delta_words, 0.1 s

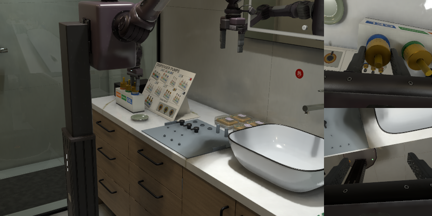R 283 247 1658, 0 100 0, 44 0 -90, 110. L -161 599 2388, 0 100 0, -58 0 81, 45. Base. Camera 746, 0 29 96, 100 0 0

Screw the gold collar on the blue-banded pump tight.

R right 1 L right 1 cw 26 tipright 1 close 6 B500500500
